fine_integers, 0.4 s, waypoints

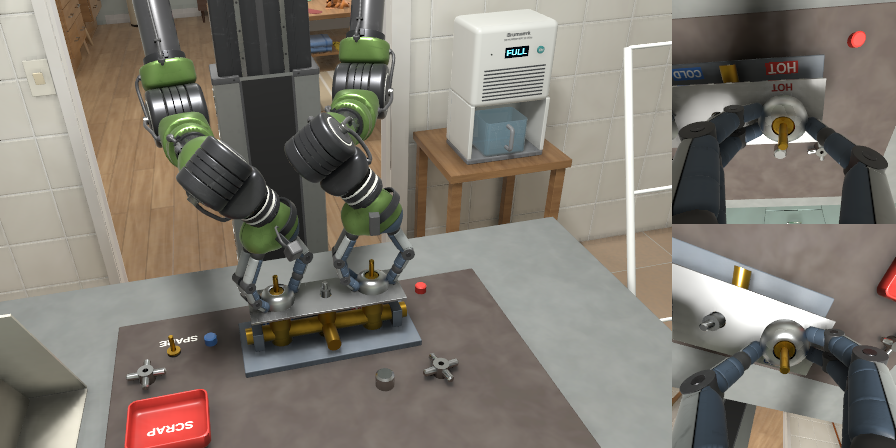R 575 -77 118, 1 0 -100, 41 -91 0, 42, tips 0 -30 145, 12 29 146, -12 29 146. L 577 74 118, 1 0 -100, 15 99 0, 41, tips 0 30 145, 12 -29 146, -12 -29 146. Base. Camera 1346 -132 693, -84 17 -51, 22 98 -4
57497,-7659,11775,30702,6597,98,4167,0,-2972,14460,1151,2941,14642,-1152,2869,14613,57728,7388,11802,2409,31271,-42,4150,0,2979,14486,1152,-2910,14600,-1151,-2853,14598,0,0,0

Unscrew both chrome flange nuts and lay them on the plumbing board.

57545,-7566,11788,30969,5351,67,4505,0,-3213,14480,1151,3165,14648,-1151,3097,14618,57722,7271,11852,3745,31173,-24,4497,0,3242,14518,1151,-3129,14615,-1152,-3069,14610,7,-5,0
